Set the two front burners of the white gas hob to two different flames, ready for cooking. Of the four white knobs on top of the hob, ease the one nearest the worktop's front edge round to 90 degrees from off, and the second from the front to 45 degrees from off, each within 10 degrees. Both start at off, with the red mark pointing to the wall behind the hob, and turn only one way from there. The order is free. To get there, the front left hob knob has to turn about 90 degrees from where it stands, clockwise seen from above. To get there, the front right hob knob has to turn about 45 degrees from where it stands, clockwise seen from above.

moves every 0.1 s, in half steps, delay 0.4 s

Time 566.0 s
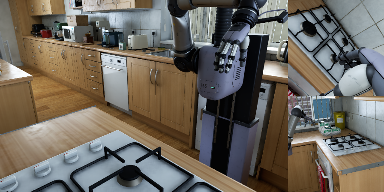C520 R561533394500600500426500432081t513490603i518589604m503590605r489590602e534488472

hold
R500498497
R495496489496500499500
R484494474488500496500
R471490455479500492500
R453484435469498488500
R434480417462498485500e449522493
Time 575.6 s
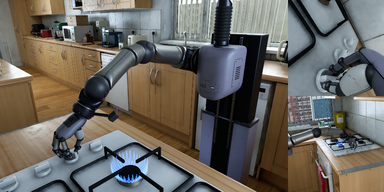C520 R447591380489599508430499428013t512523605i520542605m504554606r489552603e500531460

R531482532499450492500t500495500i501518500m499507500
R543488540499450492500t500497500i499515500m499504500
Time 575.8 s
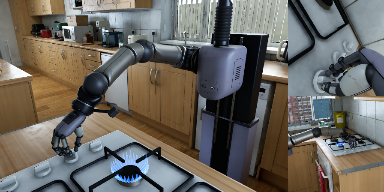C520 R448587380490599507437499422015t512521604i520543605m504555606r489553603e498530462

R550492547497450493500i497507500
R552496548497450490500
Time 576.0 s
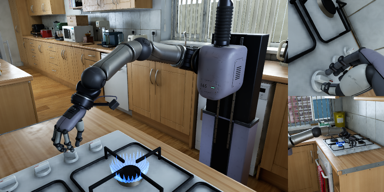C520 R449585382491599505448500415023t512518604i521548605m504560606r489557603e496529466

R550498547497450490500
R543502540497450490500
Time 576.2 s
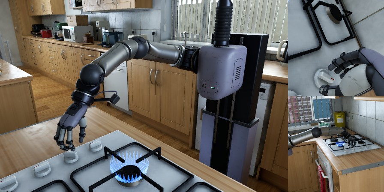C520 R452584384493600504460501408034t512515604i521560605m504564606r489563603e492528472

R534510531499452492500
R524522522499460494500
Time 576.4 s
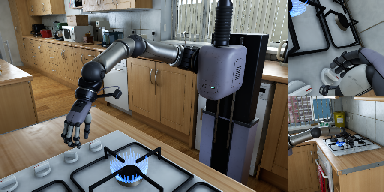C520 R456584388494600502473501404035t512515604i519563605m503564606r489563603e489527479

R514534512499470494500
R507536505
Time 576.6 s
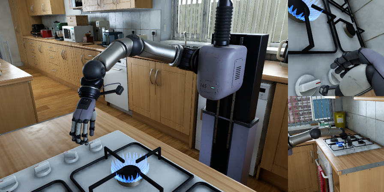C520 R459584392497600501487500401035t512515604i518563605m503564606r489563603e487528484

R504532501
hold
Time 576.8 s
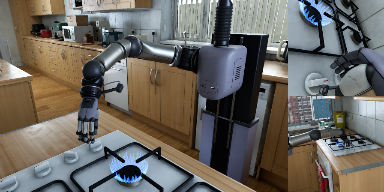C520 R461585394499600500500500400035t512515604i518563605m503564606r489563603e485531486

hold
hold
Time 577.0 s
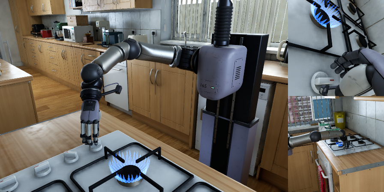C520 R462588394500600500506500400035t512515604i518563605m503564606r489563603e485534486

hold
hold
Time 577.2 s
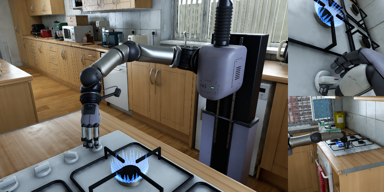C520 R462591395500600500507500400035t512515604i518563605m503564606r489563603e485535486

hold
hold
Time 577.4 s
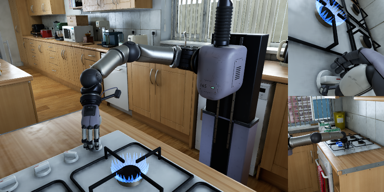C520 R462591395500600500507500400035t512515604i518563605m503564606r489563603e485535486

R504496501
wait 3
Rt500505500i500496500m500495500r500495500
Rt500506500m500494500r500494500
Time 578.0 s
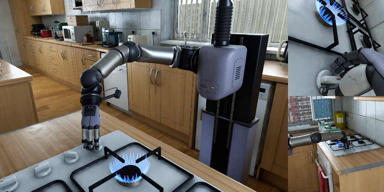C520 R462591395500600500507500400035t512515604i518563605m503564606r489563603e485535486

Ri500496500m500494500r500494500
Rt500505500i500496500m500494500r500494500
Rt501500500i500496500m500494500r500494500
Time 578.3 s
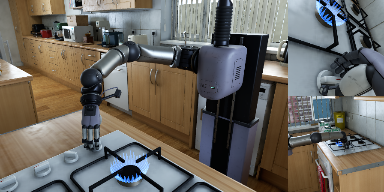C520 R462591395500600500507500400035t512515604i518563605m503563606r489563603e484535486

R504498498t500499500i500496500m500494500r500494500
Ri500496500m500499499r500499499
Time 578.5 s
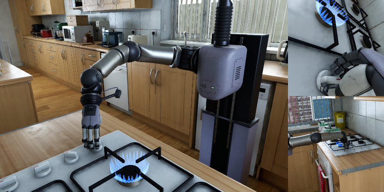C520 R462591395500600500507500400027t512519605i518559605m503559606r489558603e484535486

Ri500496500
Ri500496500
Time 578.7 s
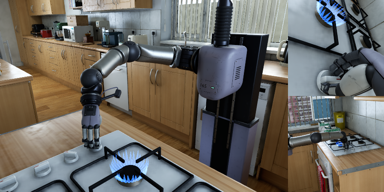C520 R462591395500600500507500400023t512521605i518557605m503556606r489555603e484535486

Ri500495500
Ri500495500
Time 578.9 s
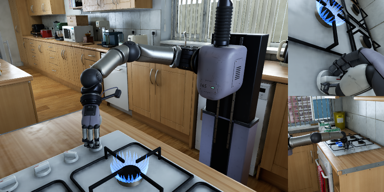C520 R462591394500600500507500400023t512519605i518555605m503554606r489553603e485535486

Ri500495500
Ri500495500
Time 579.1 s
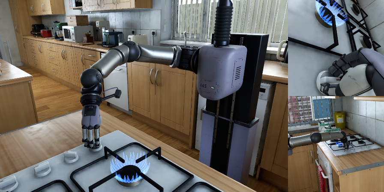C520 R462591394500600500507500400022t512519605i518552605m503554605r489554602e485535486

Ri500495500
Rt501506499i499499499
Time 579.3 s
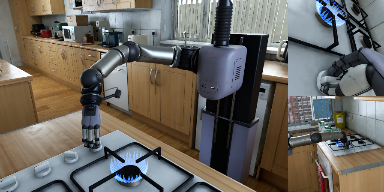C520 R462591394500600500507500400021t512519605i518550605m503555605r489554602e485535486

Rt501511498i499497498m500498499
R503498500500502500500t501512497i499497498m500497499
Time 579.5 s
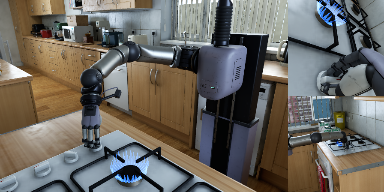C520 R462591394500600500507500400019t512519605i518547605m503555605r489554602e485535486

R503498500500516500500t502513497i500496498r501498500e500494507
R504498498500534500500t502514497i500495498m500496499r501497499
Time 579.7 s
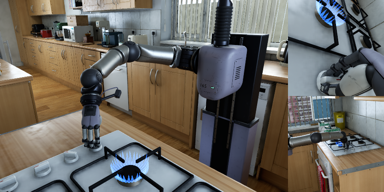C520 R462591394500600500507500400018t512519605i518544606m503555605r489554602e485535486

R505498496500558500500t503515496i500494497m500495498
R503498495502574501500t504518495m500494498r500496499
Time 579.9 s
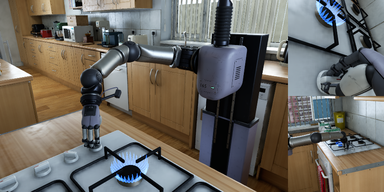C520 R462591395500600500507500400014t512522604i517543604m503554605r489554602e485535486

R503498495500586500500t505520494i499494498m500493498
R503498495500590500500t506521494i499495498e552410454
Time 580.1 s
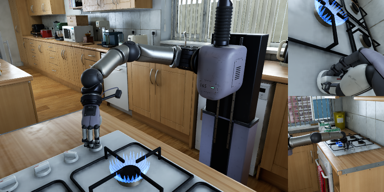C520 R462591395501600500500500400014t511522604i517543604m503555605r490555602e485534487

R503498495499592502500
R502498497499592502500t508520493i500494497m500493497r501495498
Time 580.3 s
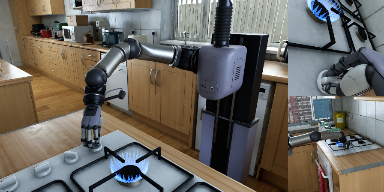C520 R462591394500600500481500402013t510522604i518541603m503555605r490555602e486529486

R501498496499594502500e569452429
R501498496499594502500
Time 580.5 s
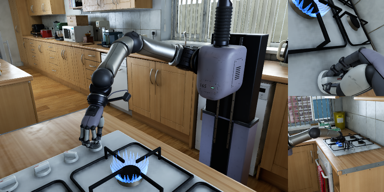C520 R462591394501600501458501409012t509523604i517541604m503554605r489555602e490521483

R501496496499594502500
R502496497499592502500
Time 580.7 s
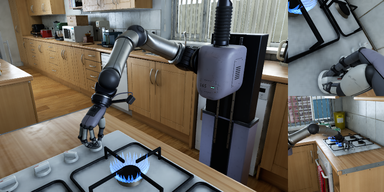C520 R462591394501600500437501422012t509524604i517542604m503555605r489555602e495515478

R503496495502582501500
R505496496502568501500e527522451
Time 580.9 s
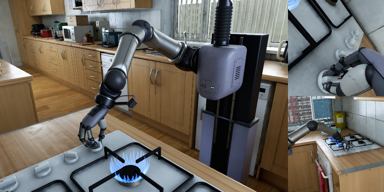C520 R462591394501600500420501440012t510524604i518542604m503555605r489555602e500512472

R505496496500546500500
hold
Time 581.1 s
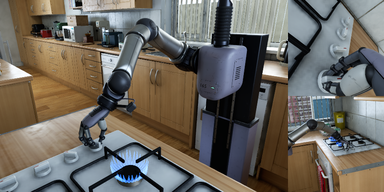C520 R461591393500600500407500462012t511524604i518542604m503555605r489555602e504512467

Rt507518494m500492497
hold
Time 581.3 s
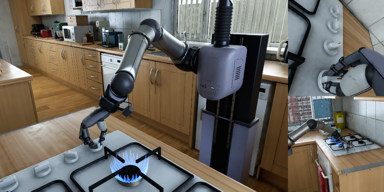C520 R461591393500600500402500482012t511524604i518542604m503555605r489555602e507514462

hold
hold
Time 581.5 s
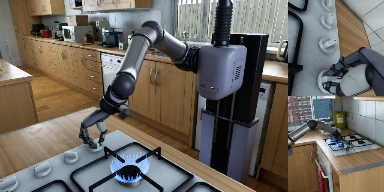C520 R461591393500600500400500491012t511524604i518542604m503555605r489555602e508515461

R507494497t505511497i499496498m500495498r500497499
R507488497t501502500i500499500m500499500r500499500
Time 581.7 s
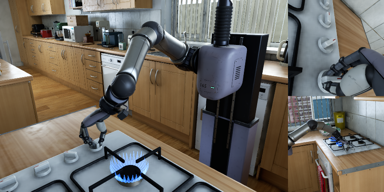C520 R461591393500600500400500493012t511524604i518542604m503555605r489555602e508515461

R508468499t500499500i500501500m500501500r500501500
R512444504t500498500i500502500m500502500r500503500
R524414514t501497500i500503500m500503500r500503500
R537398531t501493500i501511501m500507500r500507500
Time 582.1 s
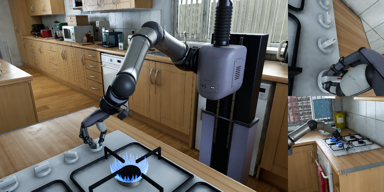C520 R461591393500600500400500493013t511524604i518543604m503555605r489555602e508515461

R553394547t501486500i500522501m500514500r500514500e526420560
R565398558t501482500i500526501m500518500r501515500e531418571
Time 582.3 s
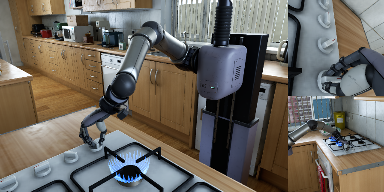C520 R461589393500600500400500493015t511523604i518544604m503556606r489556602e508513462

R568416560t501487500i499521500m500512500r501512500e531426571
R563436554e529440560
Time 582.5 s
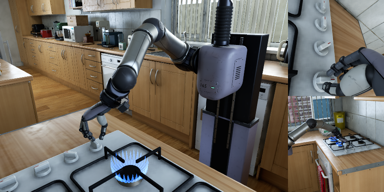C520 R463582394500600499400500493018t511521604i518546604m503558606r489558602e510508464

R545462537e520462541
R525482520
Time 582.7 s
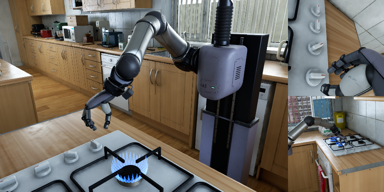C520 R467573398500600499400500493037t512513604i519559606m503567606r489567602e512501470

hold
hold
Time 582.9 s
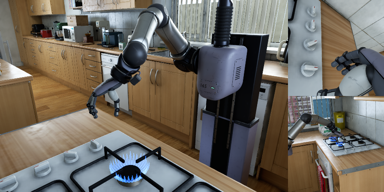C520 R472566403500600499400500493057t512504604i518573606m503575606r490574602e515495475

hold
hold
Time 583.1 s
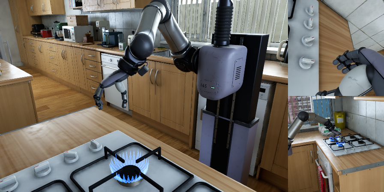C520 R476564406500600499400500493059t513503604i518575605m503575606r490575602e516493478

hold
hold
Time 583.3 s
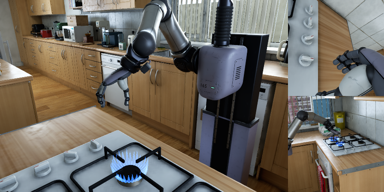C520 R477563406500600500400500493060t513503604i518575605m503575606r490575602e516493478

hold
hold
